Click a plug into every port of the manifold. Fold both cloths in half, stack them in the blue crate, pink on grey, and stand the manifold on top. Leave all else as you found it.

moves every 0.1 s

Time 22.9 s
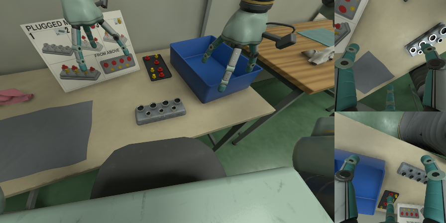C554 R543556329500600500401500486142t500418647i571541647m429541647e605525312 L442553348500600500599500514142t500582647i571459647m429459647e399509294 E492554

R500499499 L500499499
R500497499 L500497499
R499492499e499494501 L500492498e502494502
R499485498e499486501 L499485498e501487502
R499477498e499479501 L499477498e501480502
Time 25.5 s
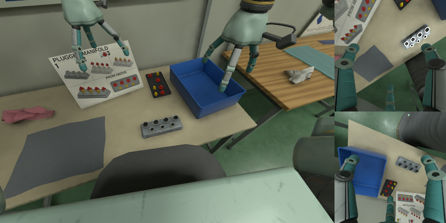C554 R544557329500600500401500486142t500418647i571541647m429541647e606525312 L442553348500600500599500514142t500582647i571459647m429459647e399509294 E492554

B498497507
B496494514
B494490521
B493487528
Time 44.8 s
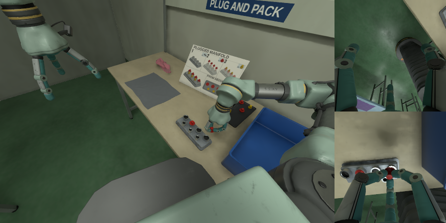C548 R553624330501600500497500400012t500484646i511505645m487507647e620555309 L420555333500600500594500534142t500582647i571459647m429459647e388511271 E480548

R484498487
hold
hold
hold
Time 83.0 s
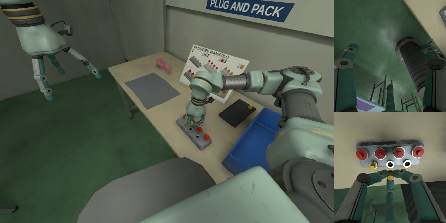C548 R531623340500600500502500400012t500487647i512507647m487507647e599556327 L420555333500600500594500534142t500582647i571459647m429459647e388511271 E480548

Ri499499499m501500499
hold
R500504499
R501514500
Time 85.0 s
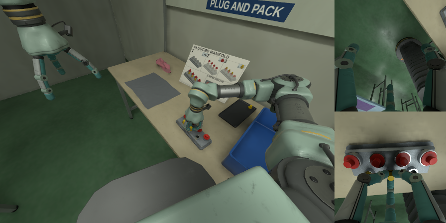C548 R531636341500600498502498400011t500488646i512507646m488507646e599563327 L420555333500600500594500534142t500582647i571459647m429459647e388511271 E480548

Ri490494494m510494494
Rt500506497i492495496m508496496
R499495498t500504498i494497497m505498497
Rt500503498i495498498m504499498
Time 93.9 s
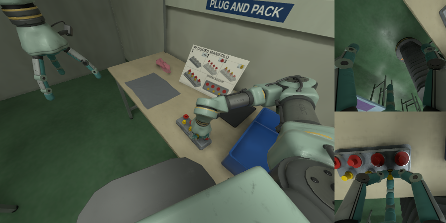C548 R538636329509599512500512401009t500487645i511505645m490506644e602563325 L420555333500600500594500534142t500582647i571459647m429459647e388510271 E480548

R500519502
R500519502
R500517502
R501511502
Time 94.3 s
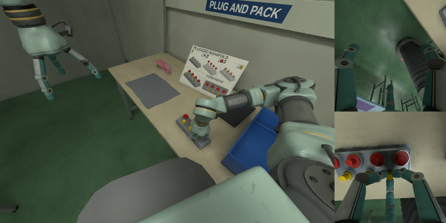C548 R538637330509599513500513401009t500486645i513504642m491504642e601564327 L420555334500600500594500534142t500582647i571459647m429459647e388511274 E480548

R501500502
hold
hold
hold
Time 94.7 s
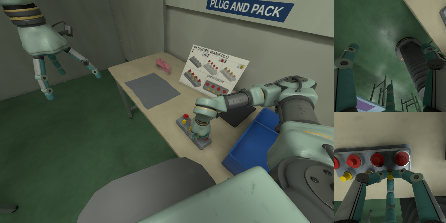C548 R538636329509599511500511401009t500487645i512506644m491506643e601563326 L420555333500600500594500534142t500582647i571459647m429459647e388511272 E480548

Ri486493493
hold
R500501500
R500500500
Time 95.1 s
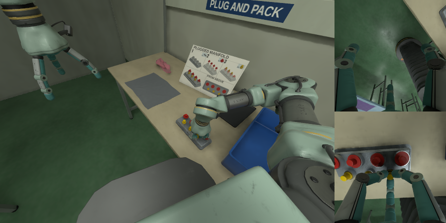C548 R538636329509599512500512401009t500486645i512505644m491506643e602563326 L420555333500600500594500534142t500582647i571459647m429459647e388511272 E480548

R500499500
R501498499
hold
R500497499
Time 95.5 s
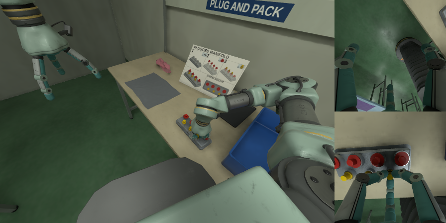C548 R539636329509599512500512401009t500486645i512505644m490505644e602563325 L420555333500600500594500534142t500582647i571459647m429459647e388510271 E480548

R500496499
R500495499 L500499498
Rm512493493
hold
hold
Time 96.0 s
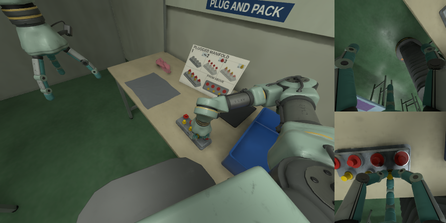C548 R539636328509599512500512401010t500486646i512505645m490506644e602563325 L420555333500600500594500534142t500582647i571459647m429459647e388510271 E480548

R499494499
R499493499
hold
hold
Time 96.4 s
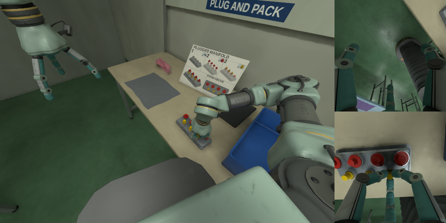C548 R539635329509599512500512401010t500486646i512505645m490506644e602562325 L420555333500600500594500534142t500582647i571459647m429459647e388510271 E480548

hold
R500498498t500507496i489495494m510495494 L495501497499496497500t500496500i496502500m504502500
R499500498t500503499i496498498m503498498 L491504495497492494500t500488500i489506500m511506500
R499500498t500499500i501500500m499500500 L486507494496487491500t500488500i490506500m510506500
R498496499t500498500i502501500m498501500 L483508493495484490500t500490500i491506500m509506500
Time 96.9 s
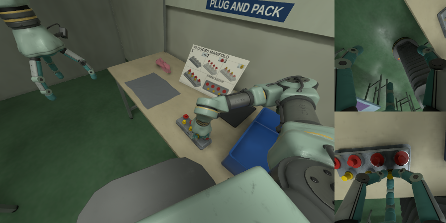C548 R539636329509599512500512401012t500485646i513506645m489506644e602563325 L417557332506600497590495542127t500572647i562464647m438464647e385513270 E480548

R499484499t500496500i502502500m497501500 L482508493495483489500t500493500i491506500m509506500
R498471501t500496500i503502499m496502500 L482508493494483488500t500495500i490505500m510505500
R494461510500498500500t500488500i511507500m488507501 L483508493495483488500t500495500i490505500m510505500
R489458521500496501500t500488500i511507501m488507502 L483509493496483488500t500494500i490505500m510505500
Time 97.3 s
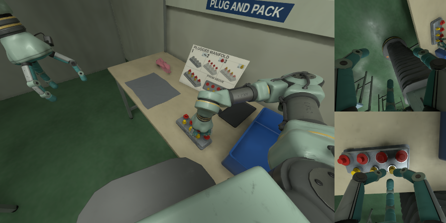C548 R538627330508599512500512401022t500479646i517508645m485509644e602558325 L411560330523597493577486562105t500564647i551470647m449470647e379519268 E480548

R482464534500493502500i509506502m490506502 L483509493497483488500t500493500i490506500m510506500
R477471543499491502500i504504501m494504501 L483509492497483488500t500492500i490506500m510506500
R473477548499490502500 L483509492497482488500t500492500i490506500m510506500
R471478548500490502500 L483509491498483487500t500491500i490506500m510506500
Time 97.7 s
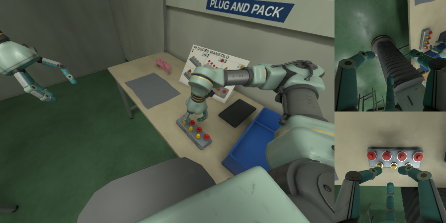C548 R530615345505599512511511401043t500470646i526515647m474515646e597552329 L406564328539592496558479578082t500555647i540477647m460477647e372527262 E480548

R469479547500490503500 L483509491499483487500t500491500i489506500m511506500
R467479546500490503500 L484509490500483487500t500491500i489506500m511506500
R466479545500490503500 L485508490501483487500t500488500i495503500m505503500
R465479543500491502500 L485509490501483487500t500488500i496503500m504503500
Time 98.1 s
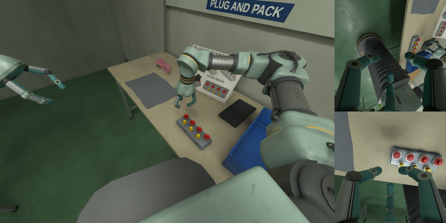C548 R518608363500599511523511403044t500470646i526515647m474515646e585548335 L400567325554584506535471589057t500543647i528483647m472483647e365536253 E480548

R464479542500491502500 L485509490502483488500t500487500
R462480541500491502500 L485509489503483488500t500496499i493504498m507504498
R462480540500490503500 L485509489504482488500t500490497i484509494m516509494
R463481537500491502500 L486509489504482488500t500498500i500499500m500499500
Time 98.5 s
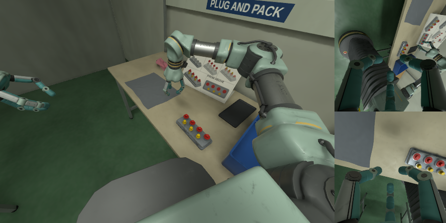C548 R503600379496599510534511407044t500470646i526515647m474515646e569543340 L394571322563574522509464593039t500532646i522488645m478488645e359546240 E480548

R469484531500493502500 L486509489505483488500i505497501m495497501
R476487523500495502500 L487508489505483488500
R487492513500497501500 L487509489506483488500i504498501m496498501
R496496505 L489508490505484489500
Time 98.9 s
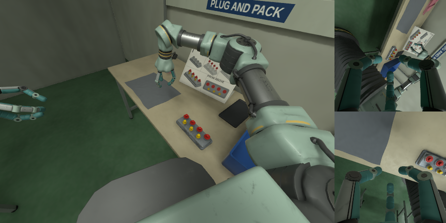C548 R493596389493599508542510410044t500470646i526515647m474515646e555540342 L389574319567562541482459590044t500531647i526485646m474485646e356553225 E480548

L491506491505486491500
R503499499501500501500 L494504493504489493500
L497502496
hold
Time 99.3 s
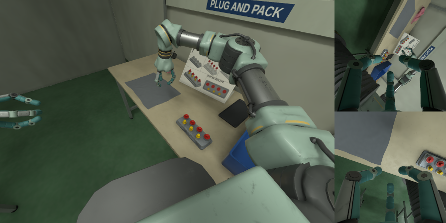C548 R493596390493599509542511410044t500470646i526515647m474515646e555541343 L385577317565553554465457583045t500531647i526485646m474485646e355556215 E480548

hold
L501498499500500500500
R501499499
hold
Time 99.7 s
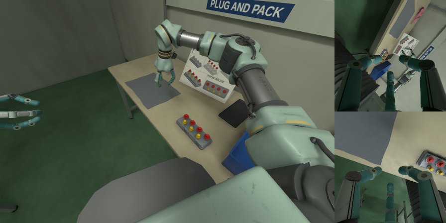C548 R493596390493599509542511410044t500470646i526515647m474515646e555541342 L385577317565553554465458583045t500531647i526485646m474485646e355556215 E480548

L502498499 B501502498
B503505496
B506508494
B509512492
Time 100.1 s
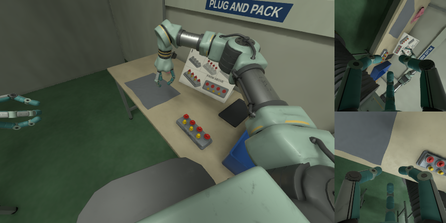C548 R493596390492599509542511410044t500470646i526515647m474515646e553541343 L385576317565553555465457583045t500531647i526485646m474485646e354556216 E480548

B512515489
B515519486
B517522483
B519525481
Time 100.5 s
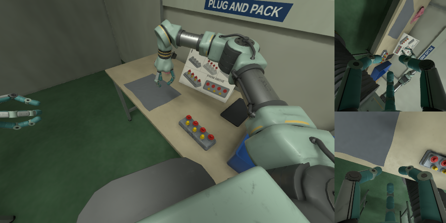C548 R493596390493599509542511410044t500470646i526515647m474515646e553541343 L385577317565553554465458583045t500531647i526485646m474485646e353556217 E480548

B521528479
B524531477
B527534474
B529537472
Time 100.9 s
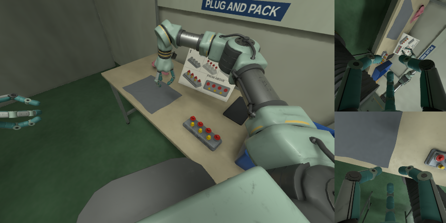C548 R493596390492599509542511410044t500470646i526515647m474515646e554541343 L385576317565553555465457583045t500531647i526485646m474485646e355556216 E480548

B531540470
B533542468
B535544467
B537547465
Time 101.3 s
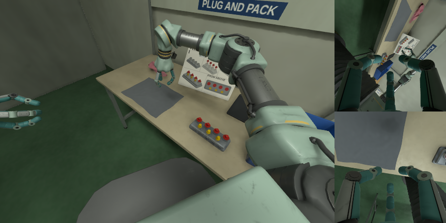C548 R493596390493599509542511410044t500470646i526515647m474515646e554541343 L385577317565553554465458583045t500531647i526485646m474485646e355556215 E480548

B539549463
B540550461
B541552461
B543554459
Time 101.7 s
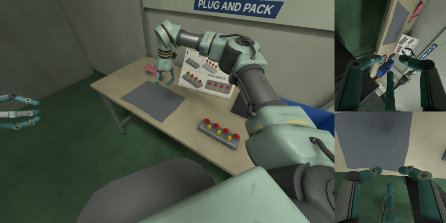C548 R493596390493599509542511410044t500470646i526515647m474515646e554541343 L385577317565553554465458583045t500531647i526485646m474485646e355556215 E480548

B545555458
B546556457
B546557457
B547558456
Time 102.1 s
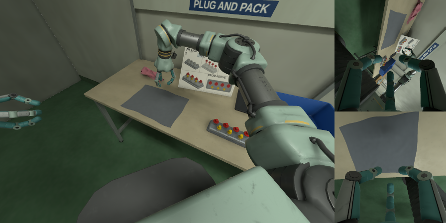C548 R493596390493599509542511410044t500470646i526515647m474515646e555541343 L385577317565553554465458583045t500531647i526485646m474485646e355556215 E480548

B547559455
B548560454
B548560454
B548560455
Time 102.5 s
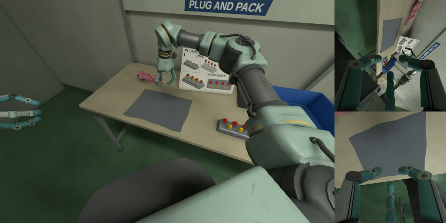C548 R493596390493599509542511410044t500470646i526515647m474515646e555541343 L385577317565553554465457583045t500531647i526485646m474485646e355556216 E480548

B548559455
B548559455
B548559455
B547558455
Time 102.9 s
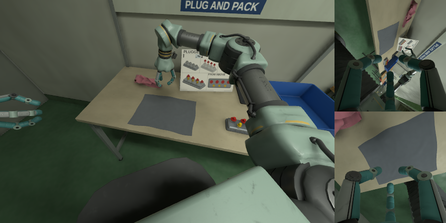C548 R493596390493599509542511410044t500470646i526515647m474515646e555541343 L385577317565553554465458583045t500531647i526485646m474485646e355556215 E480548

B546557456
B545556457
B544555458
B543554459
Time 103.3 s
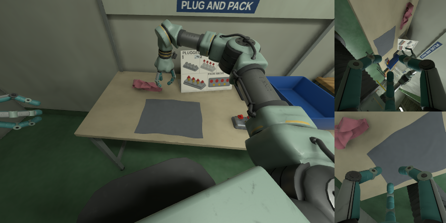C548 R493596390493599509542511410044t500470646i526515647m474515646e555541343 L385577317565553554465458583045t500531647i526485646m474485646e356556215 E480548

B542553461
B540551462
B538548463
B537546465
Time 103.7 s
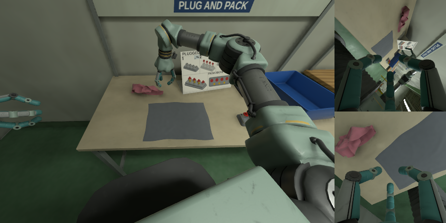C548 R493596390493599509542511410044t500470646i526515647m474515646e556541342 L386577317565553554465458583045t500531647i526485646m474485646e356556215 E480548

B535544467
B533542468
B531539470
B529536472
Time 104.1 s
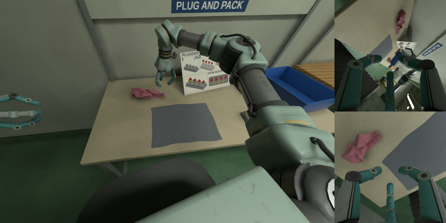C548 R493596390493599509542511410044t500470646i526515647m474515646e555541342 L386577317565553554465458583045t500531647i526485646m474485646e356556215 E480548

B526534475
B524531477
B521528479
B519525481
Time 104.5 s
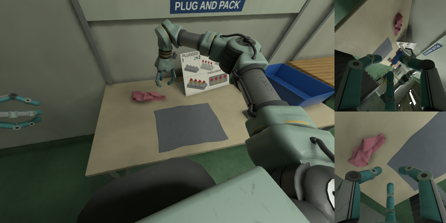C548 R493596389493599509542511410044t500470646i526515647m474515646e556541342 L386577317565553554465458583045t500531647i526485646m474485646e356556215 E480548

B517522484
B514518487
B511515489
B509512491
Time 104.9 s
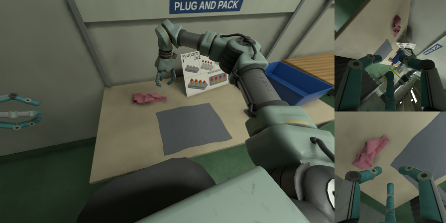C548 R493596389493599509542511410044t500470646i526515647m474515646e556541342 L386577317565553554465458583045t500531647i526485646m474485646e356556214 E480548

B506508494
B503504497
hold
hold
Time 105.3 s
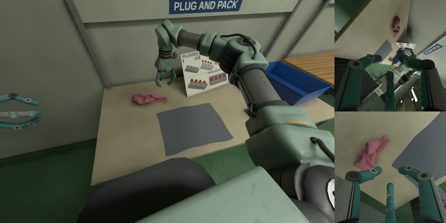C548 R493596389493599509542511410044t500470646i526515647m474515646e556541342 L386577316565553554465458583045t500531647i526485646m474485646e356556215 E480548

hold
hold
hold
E505500
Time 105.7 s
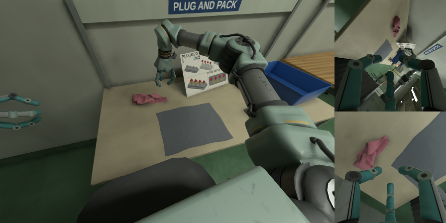C548 R493596390493599509542511410044t500470646i526515647m474515646e554541342 L385577317565553555465457583045t500531647i526485646m474485646e355556215 E480548

E526500
E553500
E573500
E573500
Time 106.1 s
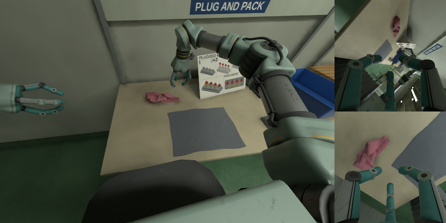C548 R513596389494599510530511405044t500470646i526515647m474515646e569541334 L397577330572553546476458587045t500531647i526485646m474485646e355556233 E487548

E551500
hold
hold
hold
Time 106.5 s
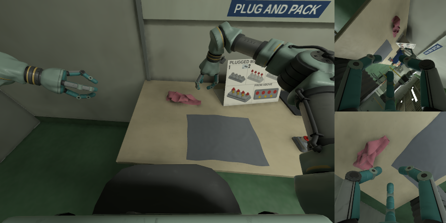C548 R547596382496599511509511401044t500470646i526515647m474515646e589541317 L421577350580553529495458590045t500531647i526485646m474485646e359556264 E500548

hold
hold
hold
B501500499
B507501494
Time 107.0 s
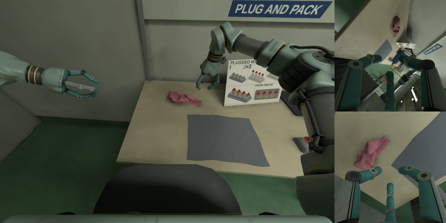C548 R548596382496599511508511401044t500470646i526515647m474515646e590541317 L422577350580553529495457590045t500531647i526485646m474485646e359556265 E500548

B518501485
B529501476
B534501473
B531502476
